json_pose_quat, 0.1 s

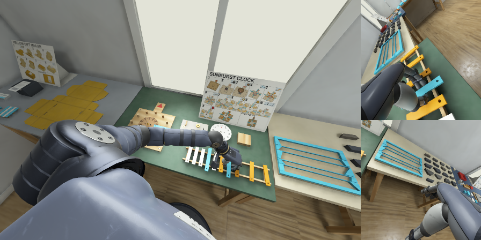R 351 -481 242, 0 0 -100, 100 0 0, 96, tips 15 -12 123, 21 106 124, 4 106 125, -13 107 122, -28 104 102. L 452 7 23, 2 -5 -100, -38 92 -5, 19, tips 15 -30 125, 23 -64 125, 6 -64 125, -10 -40 66, -21 -39 59. Base. Head 39 52. Camera 109 48 704, 48 39 -78, 63 -78 0
{"right": {"position": [0.351, -0.481, 0.242], "rotation": [0.000, -0.707, -0.707, 0.000], "gripper": 0.096, "thumb": [0.015, -0.012, 0.123], "index": [0.021, 0.106, 0.124], "middle": [0.004, 0.106, 0.125], "ring": [-0.013, 0.107, 0.122], "little": [-0.028, 0.104, 0.102]}, "left": {"position": [0.452, 0.007, 0.023], "rotation": [0.004, -0.193, 0.981, -0.026], "gripper": 0.019, "thumb": [0.015, -0.030, 0.125], "index": [0.023, -0.064, 0.125], "middle": [0.006, -0.064, 0.125], "ring": [-0.010, -0.040, 0.066], "little": [-0.021, -0.039, 0.059]}, "base": [0.000, 0.000, 0.000], "head": [0.682, 0.899]}

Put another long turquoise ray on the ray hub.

{"left": {"gripper": 0.000, "thumb": [0.015, -0.036, 0.125], "index": [0.023, -0.060, 0.125], "middle": [0.006, -0.060, 0.125]}, "base": [0.000, 0.000, 0.001]}
